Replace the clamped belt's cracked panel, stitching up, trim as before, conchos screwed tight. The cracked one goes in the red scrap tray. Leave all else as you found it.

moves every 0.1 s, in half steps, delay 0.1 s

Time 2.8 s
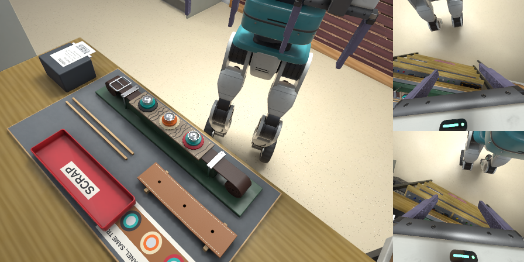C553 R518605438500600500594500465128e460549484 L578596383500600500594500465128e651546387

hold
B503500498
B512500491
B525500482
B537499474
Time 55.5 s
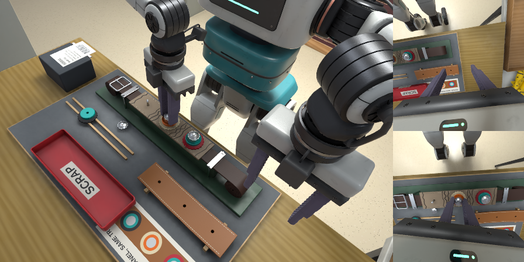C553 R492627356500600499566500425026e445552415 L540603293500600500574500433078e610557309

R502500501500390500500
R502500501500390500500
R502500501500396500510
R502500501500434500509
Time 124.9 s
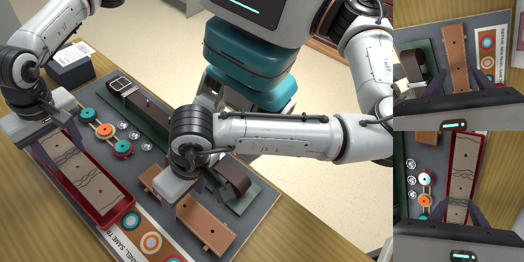C553 R434638330500600500434500425060e455568402 L504642305500600500433500426078e579572308

R501536498 L500518500e500506500
R500526500
R500512500
hold
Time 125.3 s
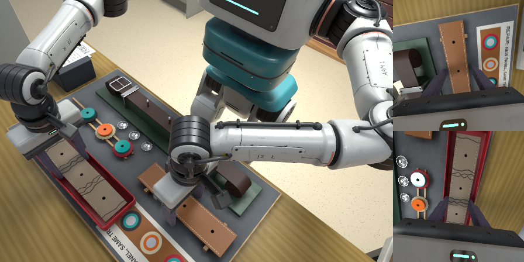C553 R434646329500600500434500425060e456572401 L504646305500600500433500426078e579574308

hold
R500500500500500500510 L500502500500500500476
R500498500500500500503
hold
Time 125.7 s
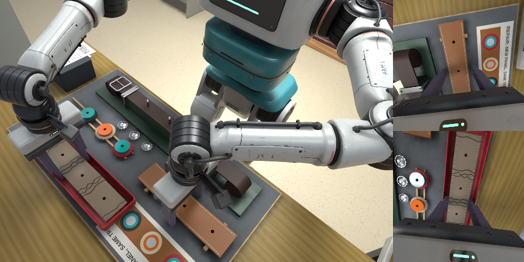C553 R434647329500600500434500425060e456573401 L504646305500600500433500426078e579574308

hold
R500500500
hold
hold
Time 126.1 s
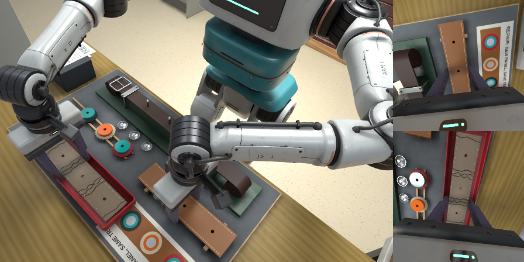C553 R434646329500600500434500425063e456573401 L504646305500600500433500426060e579574308

hold
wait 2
R500486500
R500470500
R500456500
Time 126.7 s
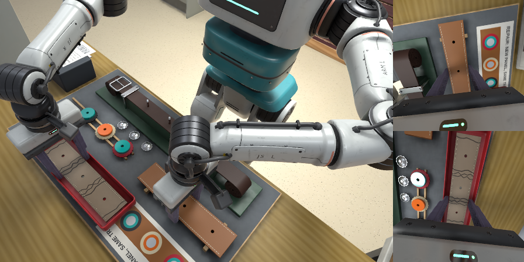C553 R434644329500600500434500425063e456572401 L504646305500600500433500426060e579574308

R499452502500498500497
R501456510500488500500
R500466519500478500500
R499482529500470500500e462474536
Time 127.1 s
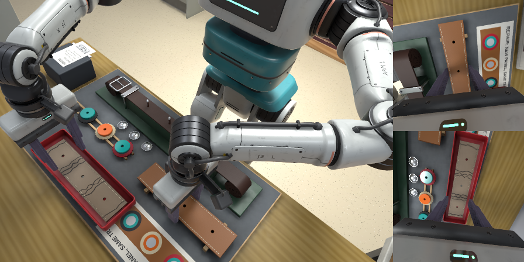C553 R434635331500600499439500421061e454567403 L504646305500600500433500426060e579574308

R500494535500464500500 L500496500
R502500536500462500500 L500486500
R500502535501462498500 L500470500
R500500535501462498500 L500452500
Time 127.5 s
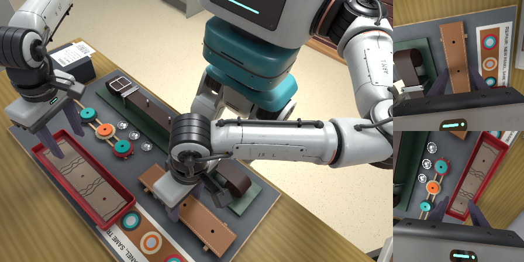C553 R434634338500600499462499407060e445562412 L504644305500600500433500426060e579573308

R500500535500462500500 L500438500
R500500535500462500500 L499432502
R500500535503462499500 L497430505
R498498534503462499500 L491438518
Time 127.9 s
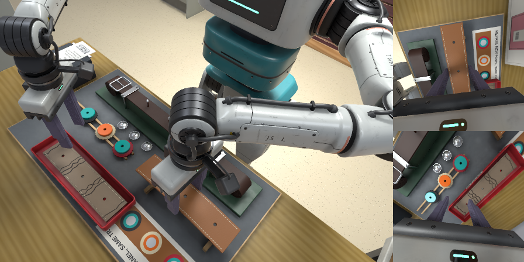C553 R434634346500600499491499400060e439562420 L504631305500600500433500426060e579568308

R500500535500462500500 L483446532
R499500537500462500500 L476464548
R499500537501462498500 L469482559e470484510
R500500535501462498500 L468494560e465488512
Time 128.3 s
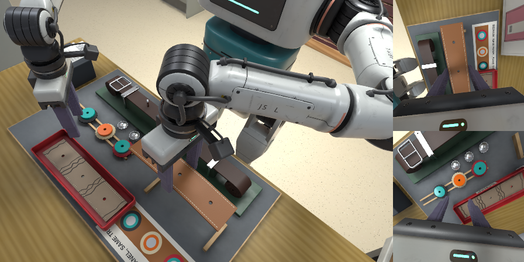C553 R434633353500600500520500402060e435561428 L500621314500600500433500426060e575563309

R500500535500464500500 L467498562e467492513
R500500535500464500500 L469502563
R500500535500462500500 L467500562
R500500535500462500500 L467500562502500501500
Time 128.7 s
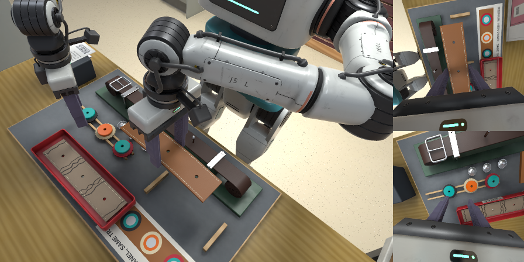C553 R434633362500600499550499413060e431561437 L492621329500600499433500426060e565561313

R500500535503462499500 L467500562
R499502532503462499500 L467500562
R500506528500466500500 L469500559
R500518519500480500500 L478504545
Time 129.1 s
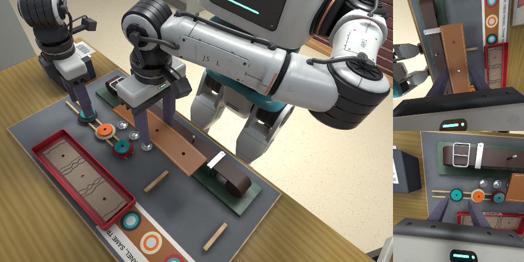C553 R434634368500600500570500429060e429562442 L486621340500600500433500426060e558561317

R499526509 L486508527
R501522503 L494508510
R500512500 L498504503
hold
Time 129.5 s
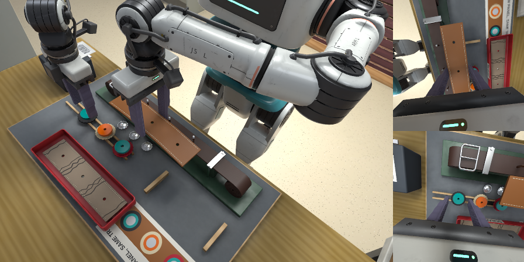C553 R434638370500600500574500433060e428564445 L483622346500600500433500426060e553562319

L499500502
hold
L500500500
L503500502
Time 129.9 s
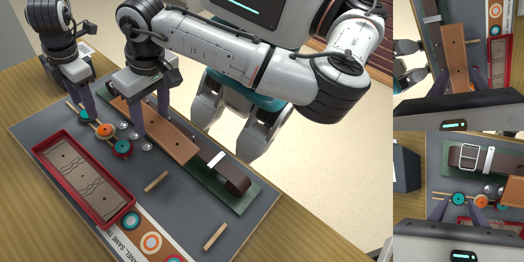C553 R434638370500600500574500433060e428564445 L483622346500600500433500426060e553562319

L511500509
L520502521e510492495
L534504537
L545504546
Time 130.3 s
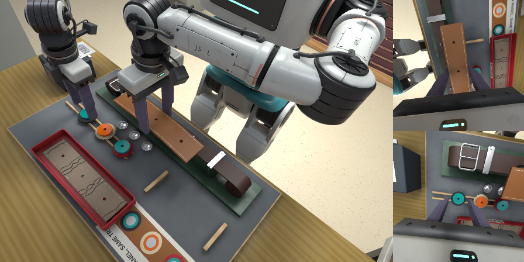C553 R434638370500600500574500433060e428564445 L486622349499600500433499426060e554561319

L536510538
L520514521
L508518510
L502518504
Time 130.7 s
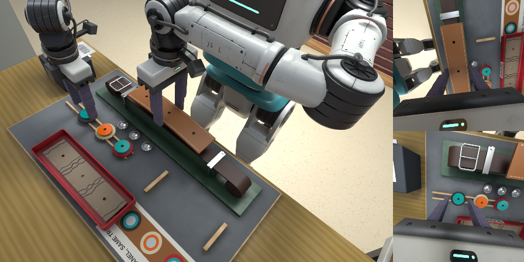C553 R434638370500600500574500433060e428564445 L493625356499600500433500426060e557562317

L500518500
L500520500
L500524500
L500526500
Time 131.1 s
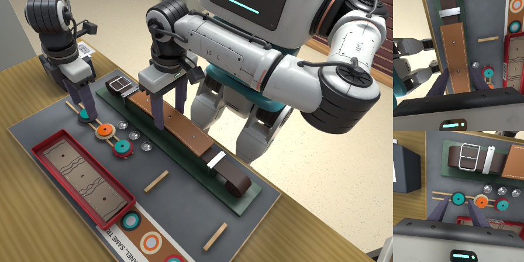C553 R434638370500600500574500433060e428564445 L493629356500600500433500426060e557564317

L500524500
L500518500
L500510500
hold
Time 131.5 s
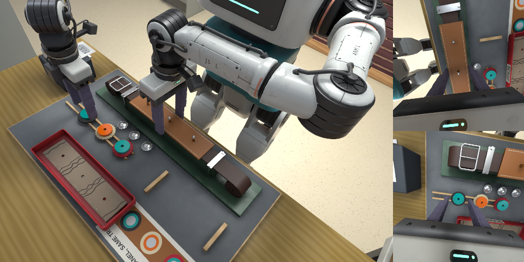C553 R434638370500600500574500433060e428564445 L493634356500600500433500426060e557567317

hold
hold
L500500500500500500514
hold
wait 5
